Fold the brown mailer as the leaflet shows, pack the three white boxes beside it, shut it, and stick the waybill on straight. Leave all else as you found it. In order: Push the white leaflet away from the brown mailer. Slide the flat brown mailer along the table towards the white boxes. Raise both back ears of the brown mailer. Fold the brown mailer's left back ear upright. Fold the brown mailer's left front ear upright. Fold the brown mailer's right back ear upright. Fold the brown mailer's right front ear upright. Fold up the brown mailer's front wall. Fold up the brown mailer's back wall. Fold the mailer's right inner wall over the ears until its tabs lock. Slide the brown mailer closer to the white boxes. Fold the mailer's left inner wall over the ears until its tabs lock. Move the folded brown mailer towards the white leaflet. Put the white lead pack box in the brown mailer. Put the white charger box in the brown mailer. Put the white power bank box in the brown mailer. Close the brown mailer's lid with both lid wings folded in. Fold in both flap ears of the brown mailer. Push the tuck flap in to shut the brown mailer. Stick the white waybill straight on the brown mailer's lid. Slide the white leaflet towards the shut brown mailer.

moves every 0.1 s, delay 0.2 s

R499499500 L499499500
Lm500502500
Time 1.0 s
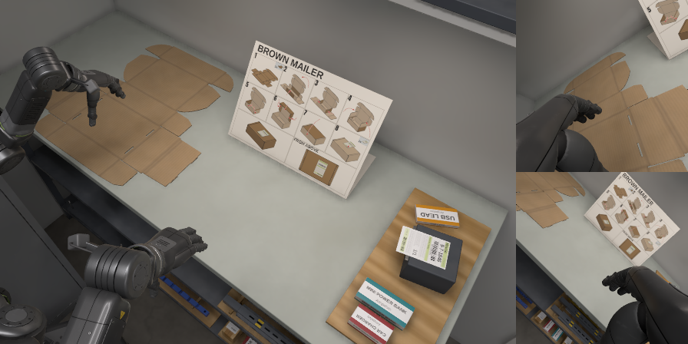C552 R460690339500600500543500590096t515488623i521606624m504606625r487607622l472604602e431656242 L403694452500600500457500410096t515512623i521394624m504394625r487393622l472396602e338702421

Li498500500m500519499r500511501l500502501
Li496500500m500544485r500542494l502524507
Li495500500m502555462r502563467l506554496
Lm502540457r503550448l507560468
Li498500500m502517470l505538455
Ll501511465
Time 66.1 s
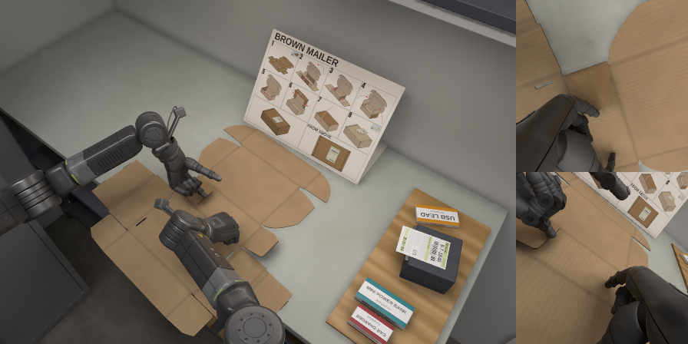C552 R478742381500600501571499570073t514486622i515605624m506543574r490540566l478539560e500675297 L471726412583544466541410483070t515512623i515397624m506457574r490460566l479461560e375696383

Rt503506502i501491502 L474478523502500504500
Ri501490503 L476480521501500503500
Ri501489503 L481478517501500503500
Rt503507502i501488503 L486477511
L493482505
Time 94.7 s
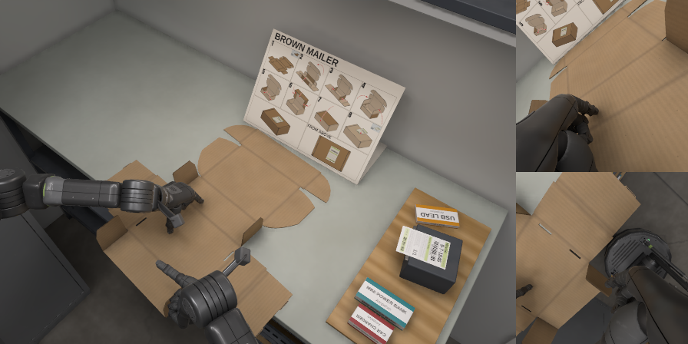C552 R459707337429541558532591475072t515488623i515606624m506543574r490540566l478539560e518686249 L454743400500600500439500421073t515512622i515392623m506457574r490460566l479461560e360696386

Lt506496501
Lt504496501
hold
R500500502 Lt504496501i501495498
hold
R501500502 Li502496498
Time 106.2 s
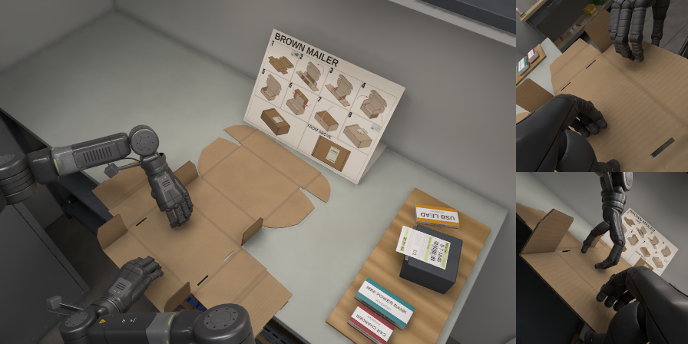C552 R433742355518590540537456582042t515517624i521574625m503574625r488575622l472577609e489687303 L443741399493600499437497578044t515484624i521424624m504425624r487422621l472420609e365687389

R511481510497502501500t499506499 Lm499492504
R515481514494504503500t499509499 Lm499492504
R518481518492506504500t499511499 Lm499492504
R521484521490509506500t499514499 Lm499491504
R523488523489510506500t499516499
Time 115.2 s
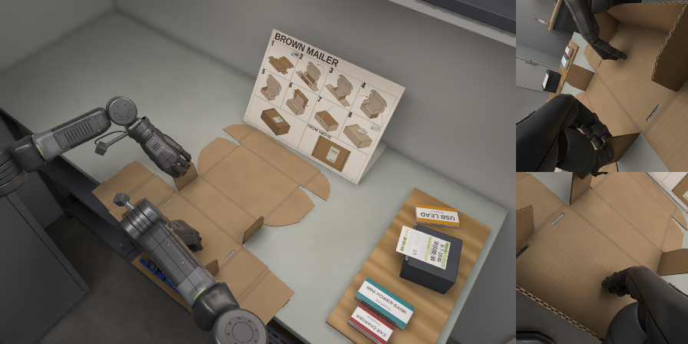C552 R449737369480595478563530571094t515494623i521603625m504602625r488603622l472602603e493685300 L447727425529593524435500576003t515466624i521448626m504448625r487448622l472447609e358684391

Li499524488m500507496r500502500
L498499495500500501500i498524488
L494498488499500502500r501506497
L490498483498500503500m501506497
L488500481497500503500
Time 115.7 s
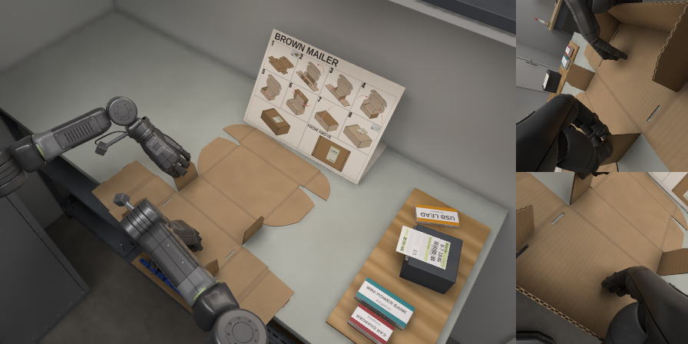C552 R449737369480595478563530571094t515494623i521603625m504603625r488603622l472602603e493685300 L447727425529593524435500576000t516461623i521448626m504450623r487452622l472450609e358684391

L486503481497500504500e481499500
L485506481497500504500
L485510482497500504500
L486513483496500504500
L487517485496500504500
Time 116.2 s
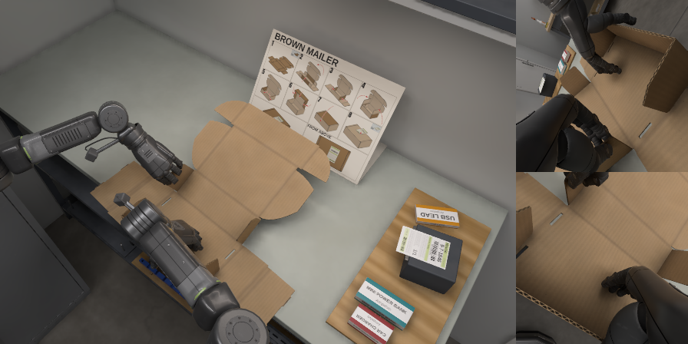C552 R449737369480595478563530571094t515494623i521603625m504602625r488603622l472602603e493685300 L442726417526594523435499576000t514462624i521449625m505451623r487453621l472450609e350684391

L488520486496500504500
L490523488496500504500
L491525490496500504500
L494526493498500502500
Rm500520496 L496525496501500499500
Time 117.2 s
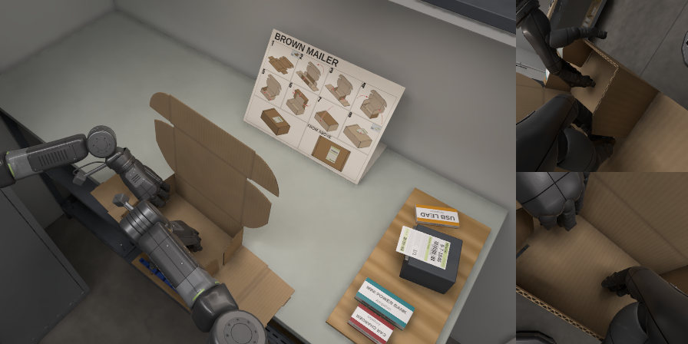C552 R449737369480595478563530572095t515493623i521603625m504604624r488603622l472602603e493685300 L434738407524595521435500576000t515461623i521449625m505450623r487453621l472450609e340689387

hold
Rm500518498
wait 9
Rm500519497 Li498523488m500504499r502505498l500501500
hold
hold
Lt504470485m500505497
hold
hold
hold
Rt500501501
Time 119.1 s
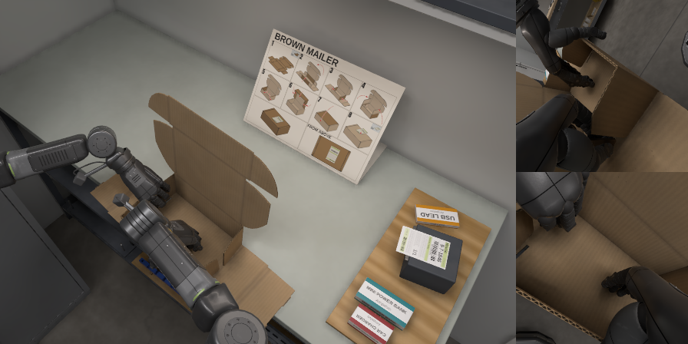C552 R449737369480596478563529572094t516494623i521603625m504603625r488603622l472602603e493685300 L434738408524595521435500576000t515461623i521449626m505450623r488452622l472451609e340689388

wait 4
Rm499519496
hold
hold
hold
Rt501501500m500519497
hold
hold
Lt503471486i498524487m500505498
hold
hold
hold
Rm500518497
hold
Rm500518498
hold
L502506503500499500500
R503512500t501501500 L503506501505497496500
L504506499510494491500
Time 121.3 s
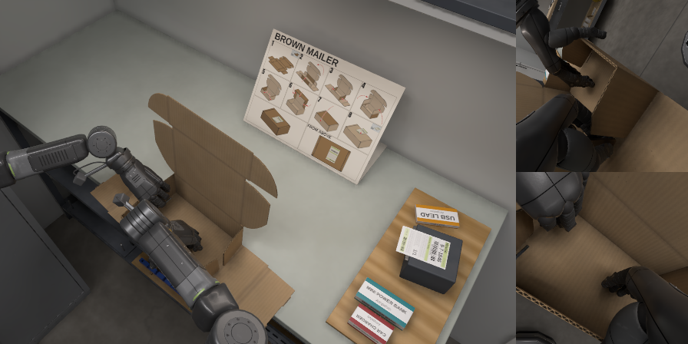C552 R449737369480596478563530572095t516493623i521603625m504603625r488603622l472602603e493685300 L434738408524595521435500576000t515461623i521449626m505450623r488452622l472451609e340689387

R503512501496499503500 L504505496512492488500
L504505496513492488500
R503512500 L506505495514492488500
L507505495513493488500m500506497r501507496e482501492
L506505495511495490500
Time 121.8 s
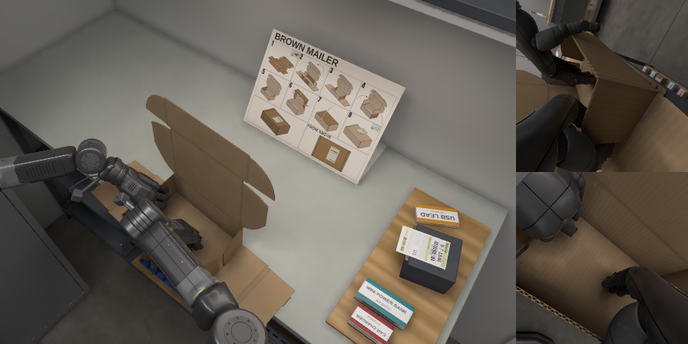C552 R449737370481596478563529572094t516493623i521603625m503602626r488603622l472602603e493685301 L435739407534586537429498570000t515461623i521449625m505449624r488452622l472451609e331691384

Rm501520496 L505506497509496492500
L504508498507498494500
L503509500505499495500
L501511501504500497500
R502510499m501520496 L500513501504500497500
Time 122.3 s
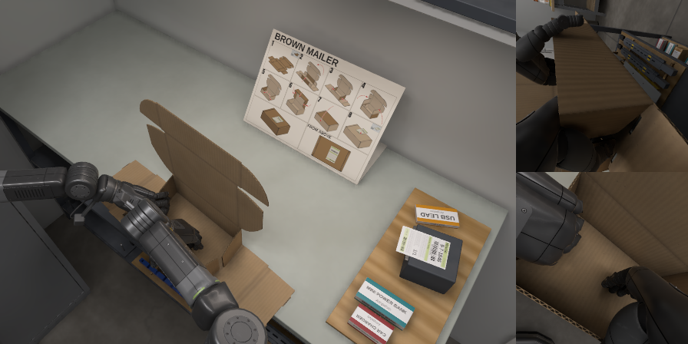C552 R449737370481596478563530572094t517494623i521603625m504602626r488603622l472602603e493685301 L437740405542573554423498563000t515462623i521449625m504450624r487453622l472451609e325692381

R501501498498500502500 L500513502
R500491497500500500500m501520496 Lt504467483i498520490r502504498
R499479497503500498500t499498501m500517496
R497470497505500496500t498497501m499495501e506484502
R497465497508500493500m499484504
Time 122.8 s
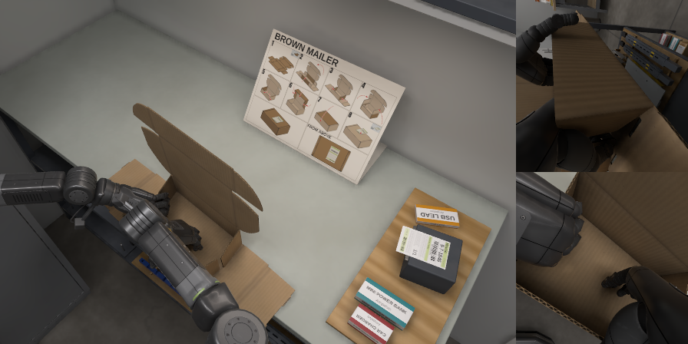C552 R449736369481596478563529572096t517494623i521603625m505619623r488603622l472602603e493685300 L437740405544570556422498563000t515462623i521449625m504450624r487453621l472451609e324693380

R498464497510500491500t499499500m499484503
R499469498509500492500m500490501
R499477499507500494500
R500487500504499496500
hold
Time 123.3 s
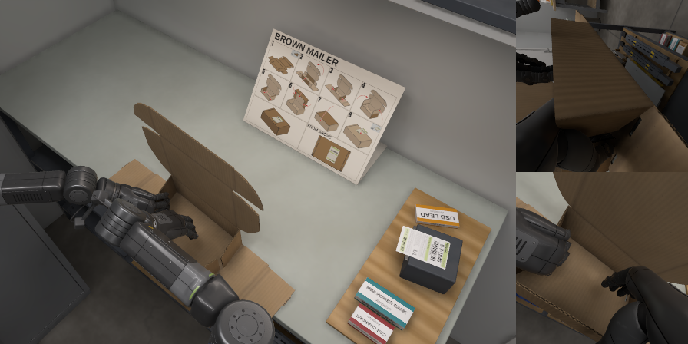C552 R448721368492599491565511575096t515491624i521603625m504605625r488603622l472602603e496677302 L437740405544570556422498563000t516461623i521449625m504450624r488453621l472451609e324693380

hold
hold
hold
R502501502
R503501503
R504502503
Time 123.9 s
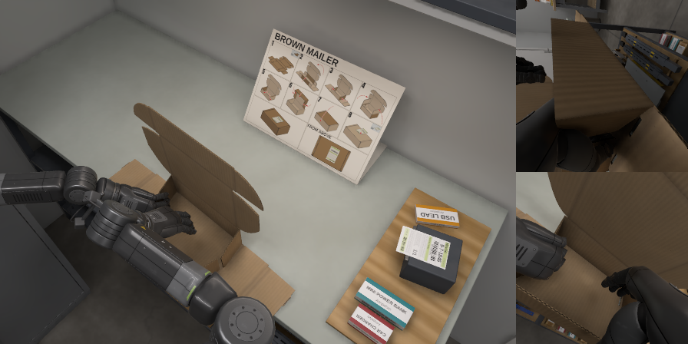C552 R448717368496600495565506576096t515491624i521603625m504604625r488603622l472602603e496675302 L437740405544570556422498563000t516461623i521449625m504450624r488453621l472451609e324693380

hold
hold
hold
R510499495502490504500t500506500i500495500m500495500r500497500l500497501
R520497488505479508500t500512500i500490500m500489500r500492500l500493503
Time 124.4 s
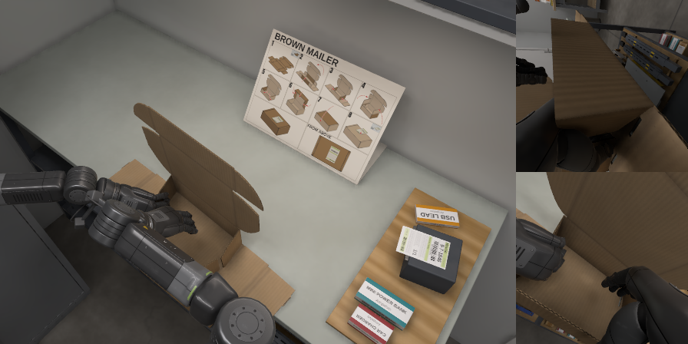C552 R449718368496600495565506576096t515491624i521603625m504604625r488603622l472602603e496675302 L437740405544570556422498563000t516461623i521449625m504450624r488453621l472451609e324693380

R534495479508465512500t500514501i500488500m500487501r500489500l500493503e552501431
R540494474509457515500t500513500i500489500m500487500r500489500
R539493474509457515500t500513500i500488500m500488500r500489500l500493503e541493419
R534494478509462514500t500511500i500488500m500488500r500489500l500489502e527492434
R531495482508466512500t500503500i500498500m500499500l500489502e516495449
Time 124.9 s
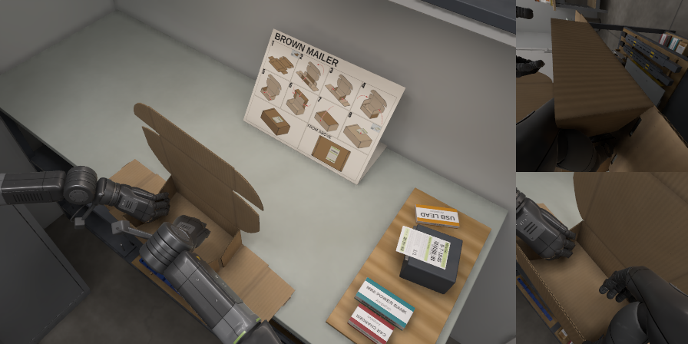C552 R460716360481598499522506597065t515507624i521588625m504588625r488590622l472594607e512676280 L437740405544570556422498563000t516461623i521449625m504450624r488453621l472451609e324693380

R530496483508467512500t501516498i500493499m500496499r500492500l500491500
R530496483509468512500t500502500i500496500m500496500r500497500l500498500
R529497481510468511500t500501500r500496500l500497500e496526479
R526502475515470509500t500503500i500497500m500499500e492535478
R521509469520475507500t500498500i501500500m500499500
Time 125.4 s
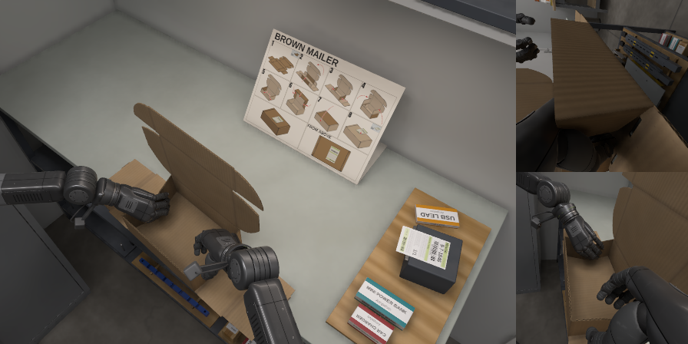C552 R472713351465593496472493596041t516522624i521577625m504579625r488579622l472581609e520675257 L437740405544570556422498563000t516461623i521449625m504450624r488453621l472451609e324693380

R513518463526487503500i500501500
R503525462529498500500
R495528466527507498500
R491525473524512498500 L500513502503501498500
R489524478521515498500
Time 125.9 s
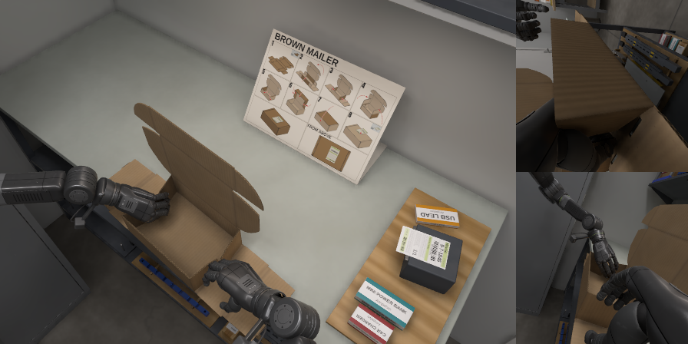C552 R480720335456587521447456572044t515518624i521576625m504577625r488577622l472579609e516690236 L437740405544570556422498563000t516461623i521449625m504450624r488453621l472451609e324693380

R489525479520515498500
R490528479519513499500
R491531479519511500500
R492534480518511501500
R497542480517507503500
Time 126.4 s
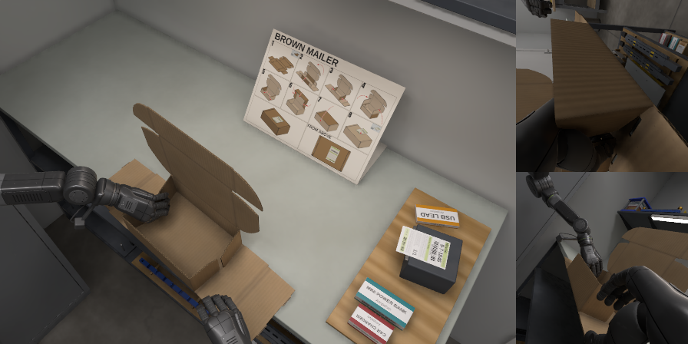C552 R476731325468574559461433563044t515517624i521576625m504577625r488577622l472579609e504697209 L437740405544569557423498563000t516461623i521449625m504450624r488453621l472451609e324693380

R506556480513498506500
R515565484510490509500e462544530
R521561494506486510500e487536549
R523548505503486509500
R526529518500489506500
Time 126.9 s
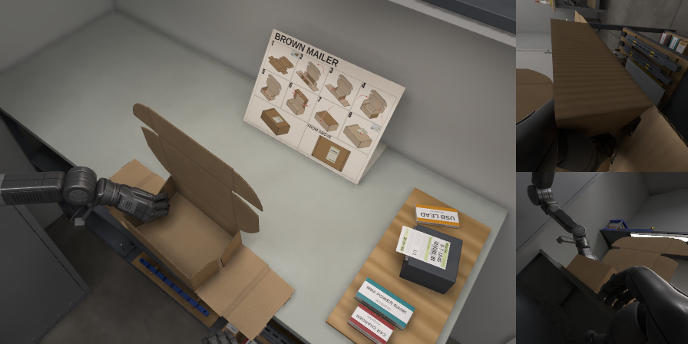C552 R478754316462554575470416545044t515517624i521576625m504577625r488577622l472579609e478718205 L437740405544569557423498563000t516461623i521449625m504450624r488453621l472451609e324693380

R526512525499494502500
R523497524498498499500
R516486518497500498500
R509475510495500497500
R503467506493500496500e514485478
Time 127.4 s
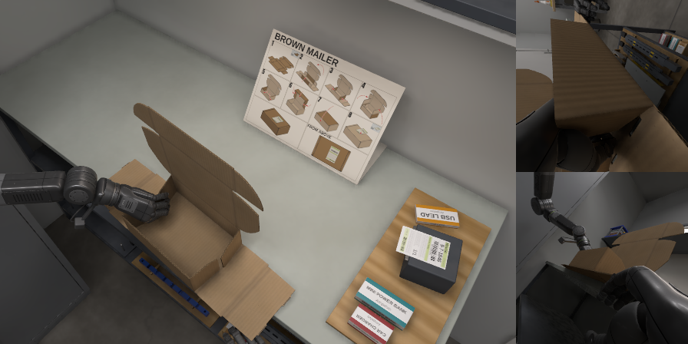C552 R488763323450550571470413540044t515517624i521576625m504577625r488577622l472579609e482725228 L437740405544570556423498563000t516461623i521449625m504450624r488453621l472451609e324693380

R498461506491499494500e518480474
R497458510490498493500e523477480
R499459519489495491500e529476498
R503462527488493491500e534475515 L499513502
R506467530488491491500 L499510502503500498500
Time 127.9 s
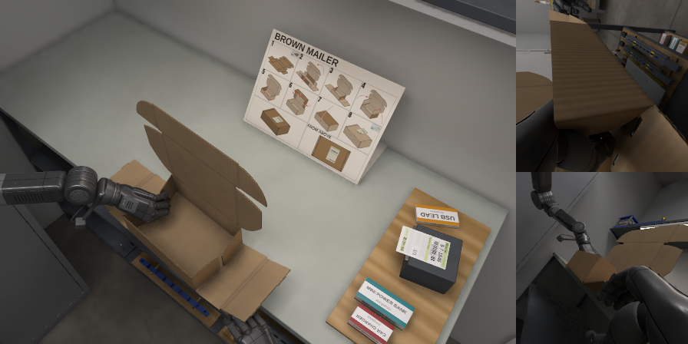C552 R489747326454564562462423551044t515517624i521576625m504576625r488577622l472579609e490718221 L438740405544570557423498563000t516461623i521448626m504450624r488453621l472451609e324693380

R506471530489491491500 L499506503504500497500
R505474528490491490500 L500502503504501496500
R504474528490492490500m499502500 L500499503504501496500
R503471529489492489500 L501498502
R501466530489492489500
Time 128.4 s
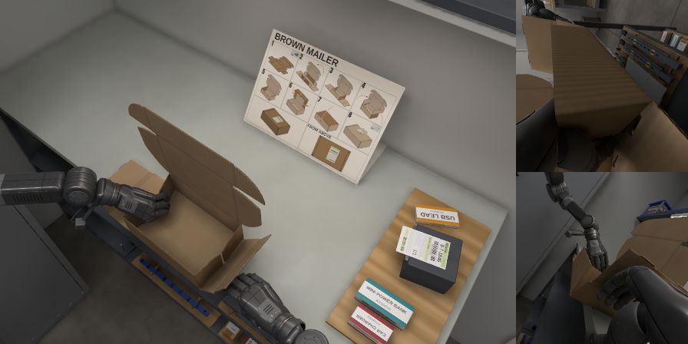C552 R491733339458580542443440556044t515517624i521576625m504576625r488577622l472579609e504707233 L438740405546568558423498563000t516460623i522448626m504450624r488454621l472451609e324693380

R495464530491493490500m500501501
R491468526494495493500 L500503500
R489478519497497496500 L499506500501500500500
R489486513 L499510499500500501500
R490492509 L499514499499500502500
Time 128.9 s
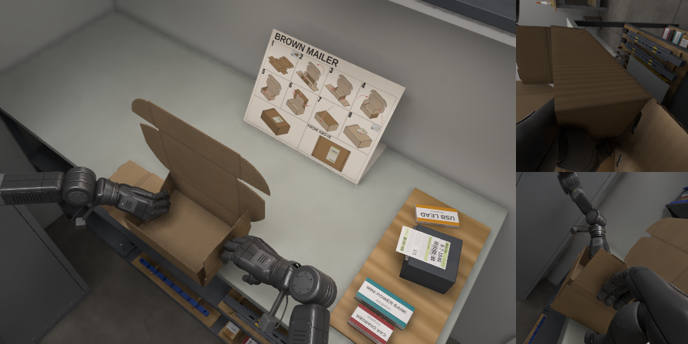C552 R490718352467591526429458556044t515517624i521576625m504576626r488577622l472579609e512697253 L438739406547566559423498563000t517460623i522447626m504450624r488454621l472451609e323693380

R492495507500500500500m500501500 L499516499498500501500i497523489r500502499
L498515500499500501500
R498499503
Rm501503500
hold
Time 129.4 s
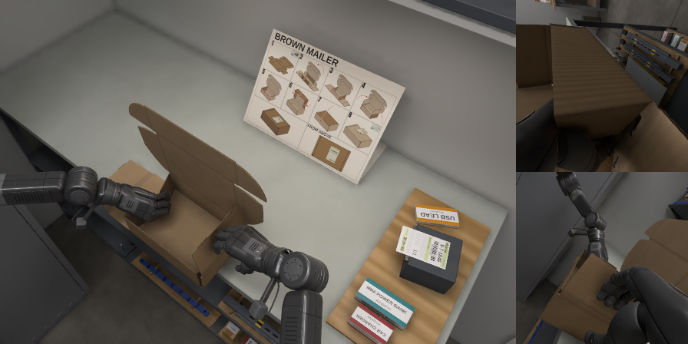C552 R487715355468591525428459556043t515517624i521576625m504575626r488577622l472579609e512695258 L438740405544569557422498563000t516460623i521448626m504450624r488454621l472451609e324693380

Rm501504500
R499500506500498500500m500504500
R499501513500496500500m500504500
R499501518500495500500
R498502519499496499500m500504500
R495503516499497499500e498494518
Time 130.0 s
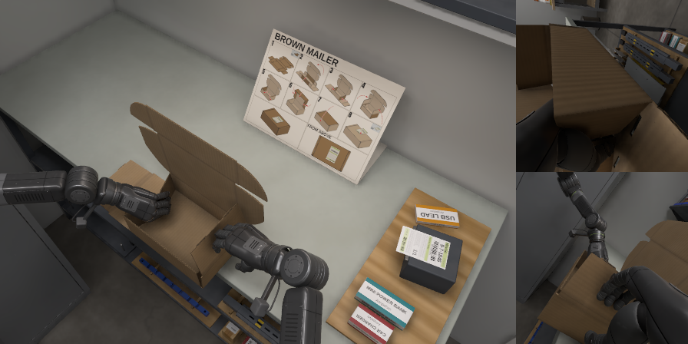C552 R486715356468591525427459555044t515517624i521576625m505575625r488577622l472579609e511695261 L438740405544569557422498563000t516460623i521448626m504450624r488454621l472451609e325693380

R492505513499498498500
R490508511499499498500m499501501
R489511510498500497500
R489515510497500496500m499501501
R490519510496500495500m499501501
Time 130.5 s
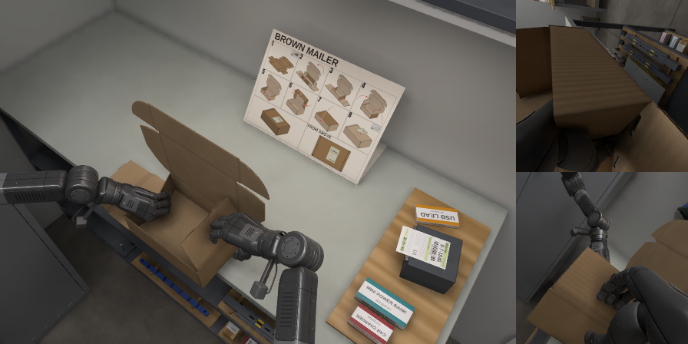C552 R484717363468592522423461551045t515517624i521576625m505578624r488577622l472579609e510694269 L438740405544570557422497563000t516460623i521447626m504450624r488454621l472451609e325693380

R491521509495499493500m499500501
R491522509493498491500
R492522508492497488500m499501502
R494523507491497487500
R497518504493498489500m500500501
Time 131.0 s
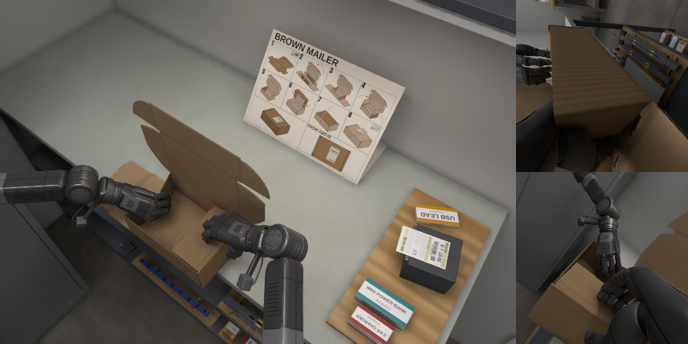C552 R480723367474595518420469552044t515517624i521576625m504576625r488577622l472579609e507694274 L438740406543570557422497563000t516460623i521447626m504450624r488454621l472451609e325693380

R500511502496499494500m501499500
Rm501498499
Ri500498500
hold
R502504500500500498500t500503500i500499500r500495500l500496500
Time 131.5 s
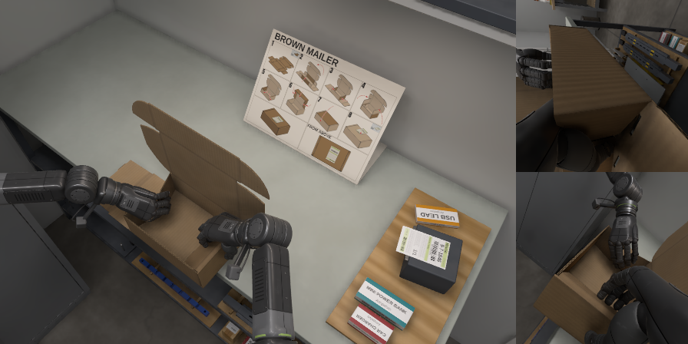C552 R478730369488599508415486551046t515517624i521578625m503578626r488577622l472579609e506692280 L438740406544570557422498563000t516460623i521447626m504450624r488454621l472451609e325693380

R503509503501500495500t500505500i500501500r500494500l500495500
R506514505502499492500r500494500l500495500
R507516506503500491500t500504500r500499500l500495500
R509514506504500491500t500503500l500495500 L498514499
R509511506505501492500t500503500l501495500
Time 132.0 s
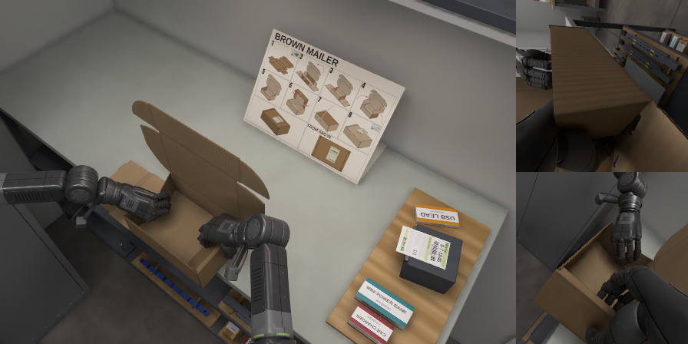C552 R479733370493599509414489550042t515521624i521579625m504577625r488572622l472574609e505692280 L438740406544570557422498563000t516460623i521447626m504450624r488454621l472451609e325693380

R509509506505501493500t500503500l501495500
R508506505504502495500t500503500l500495500
R507505503503501496500t500503500l500495500
R506502501502501497500t499503500l500495500
R506501501t499503500l500499500
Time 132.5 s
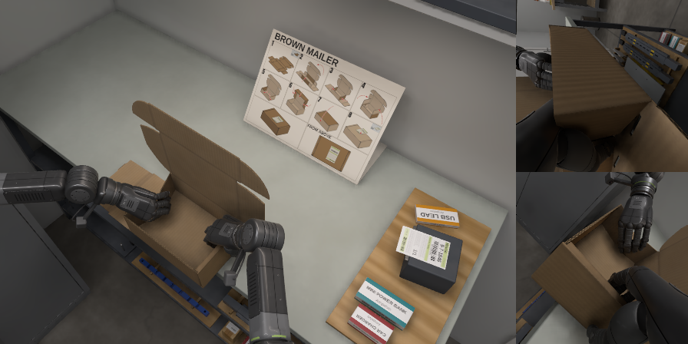C552 R482737373505598517414496550038t516526624i521579625m504577625r488573622l473566609e505693279 L438740406544570557422498563000t516460623i521447626m504450624r488454621l472451609e325693380

R507500500500501499500t500503500l500500499
R508500500500501499500t500503500i500499500
R508500500t500503500i500499500l499499500
R508500500500501499500i500499500m500499500r500498499l499500500
R508500500t500503500i500499500
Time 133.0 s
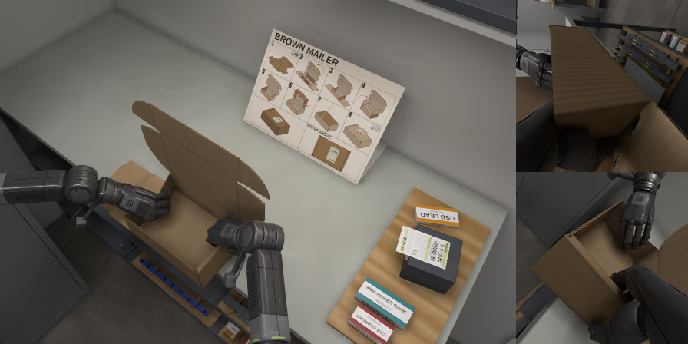C552 R484738373508598519414498550035t515530624i521581625m504578626r488574622l473567609e506693278 L438740406544570557422498563000t516460623i521447626m504450624r488454621l472451609e325693380

Ri499500500r500498499
Rt500503500m500498499r500499499
Rm500498499l500499500
Rt499500500i500499500m500499499r500499500
Rt500509497i500494500m500495499r500498500l499509500
Rt502524490i500485499m500491498r500496499
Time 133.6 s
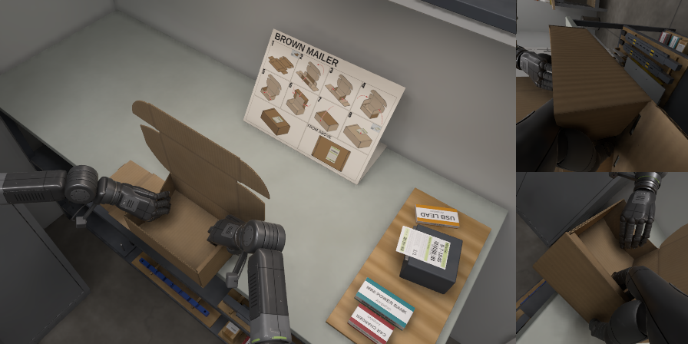C552 R485738373509598519413498550033t515534624i521584625m504581626r488576622l473569609e506693278 L438740406544570557422498563000t516460623i521447626m504450624r488454621l472451609e325693380

Rt505535481i499476496m500486497r500494499
Rm500486497r500493499
R501499501t505532482i499478496m500487497r500494499l500497500
R500498502r500494499l500497500
Rt506530483m500491498r500495499
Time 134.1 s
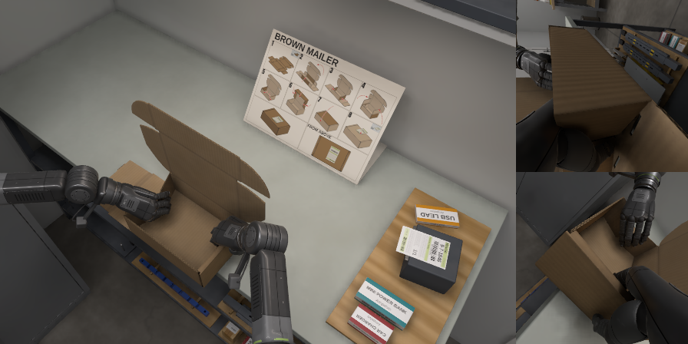C552 R486738373509598519414498551019t515542622i521576625m504574624r488572621l472578609e506693278 L438740406544570557422497563000t516460623i521447626m504450624r488454621l472451609e325693380

R497496503t506529484i500486497m500493499r500497500l500497500
Rm500494499r500498500
R495496503i500487497m500493499r500497500
R495496503t505529484i499486496l500497500
Rm500493498r500497500
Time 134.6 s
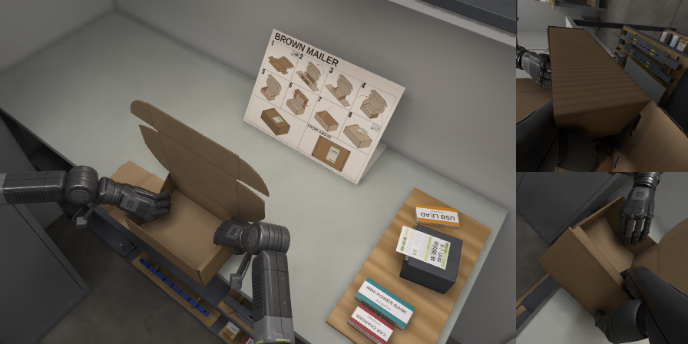C552 R488738372510598519414499551007t515547621i521569624m504568624r487567621l472573609e506693278 L438740406544569557422498563000t516460623i521448626m504450624r488454621l472451609e325693380

Rt505530483m500493498r500496499
Ri500486496l500498500
Rr501497499l500498500
hold
R495497503502500499500t505525486i500488497m500494498
R494499502507501496500t504519491i500492498m500496499r500498499l500501500
R494501501512501493500t503515493i499494498m500497499
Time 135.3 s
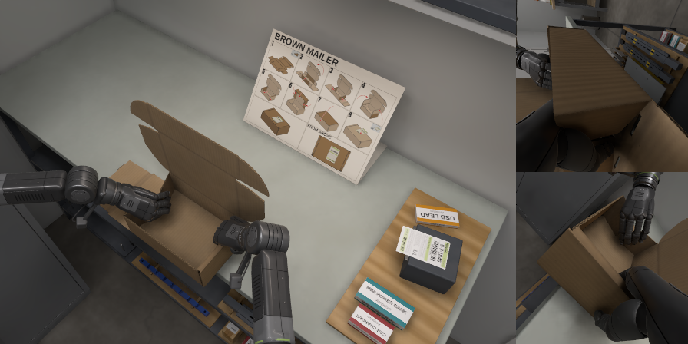C552 R488738372510598519414499551007t515547622i521569624m504568624r488567621l473569609e506693278 L438740406544569557422498563000t516460623i521447626m504450624r488454621l472451609e324693380

R494502500514502492500t502512495i499497499m500498500e506508478
R494502500514502492500t502510496i499499500m500499500r500499500e505507479
R494503500512501493500t502508497
R494505501510500495500t502507497i501500500m500499499r500499500
R495506501507500496500
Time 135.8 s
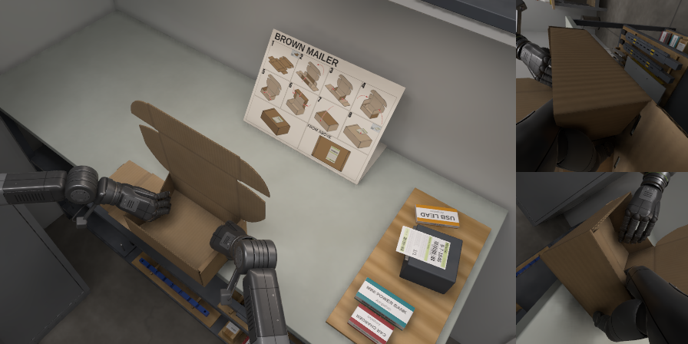C552 R487738372522591536416499554009t515545623i520569624m504568625r488567621l473570609e509695270 L438740406544569557422497563000t516460623i521447626m504450624r488454621l472451609e325693380

R495508501505500497500i500501500m500501500
R495510501503500497500t500508497i499499500
R496513500502500498500
R496514500502500498500t500509497i500499500m500499500
R496516500
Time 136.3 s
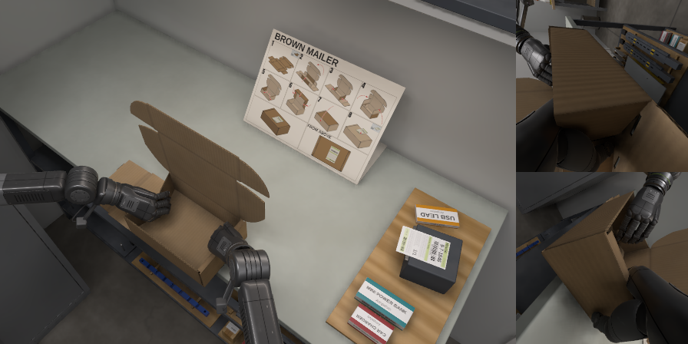C552 R487738373527586544416498555011t517543623i521569625m504569625r488567621l473570609e509697265 L438740406544569558422497563000t516460623i521447626m504450624r488454621l472451609e325693380

R496517500501499497500
R496518500
hold
hold
R496519500 L498511499
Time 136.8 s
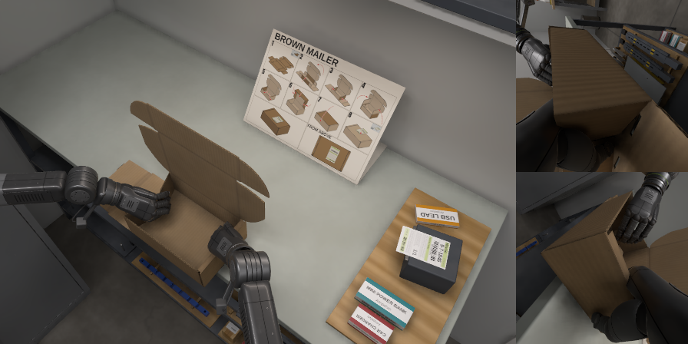C552 R487738373526586544417496555011t516543623i521569625m504568625r488567621l473570609e509698265 L438740406544569558422497563000t516460623i521447626m504450624r488454621l472451609e325693380

R496520500 L498508499
R496521500 L499506500500500500500
R496522500 L500503500
hold
Rr500500501
Rr500501500 L500503500
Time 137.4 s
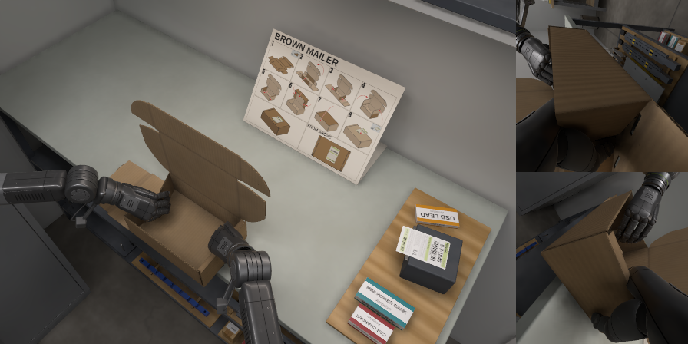C552 R487738373525586544417496555011t516543623i521569625m504568625r488567621l473570609e509698265 L438740406543570557422497562000t516460623i521447626m504450624r488454621l472451609e325693381

Rr500501500
hold
R498516499501499496500t502518492i500496499m500498499r500499500 L501502499
R502508498501500498500t503529485i500489497m500494498r500497499l500499500 L501501498500500500500
R505505498501500499500t504530483i500489497 L503500497
R504504498t504530483i500488497m501493498r500496499l500498500
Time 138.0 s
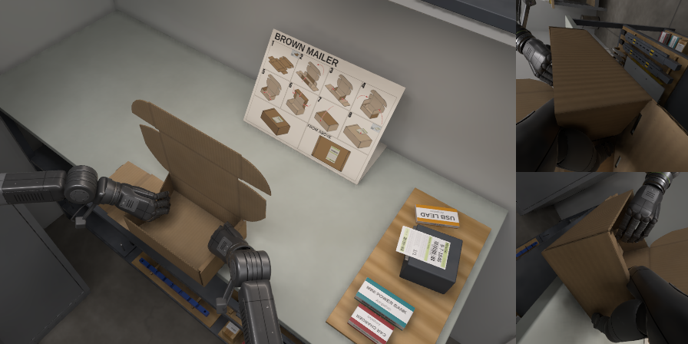C552 R487739373525587543417496555010t516543623i521568624m504567624r488567621l473570609e508698265 L438740405543570557422497562000t517460623i522447626m504450624r488454621l472451609e324693380

Ri499488496
Rm500492497l500498500
R501500499500500501500l500499500 L501499499500500500500
hold
hold
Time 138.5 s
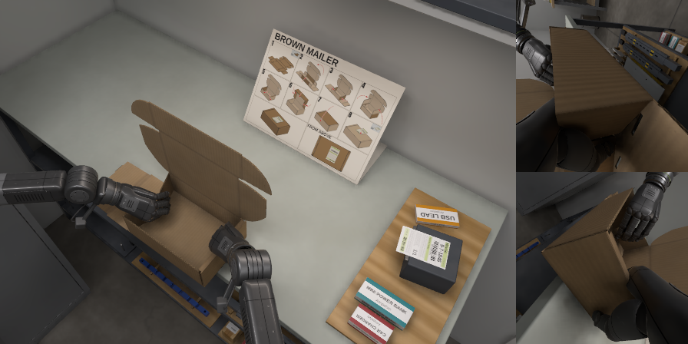C552 R487739373525587543417497556007t516545623i521567624m504567624r487567621l473568609e509698265 L438740405543570557421497562000t517460623i522447626m504450624r488454621l472451609e325693380

hold
hold
R509500491503499499500 L510500490
R519501482504499499500 L521501481502500499500
R528501475 L530501474
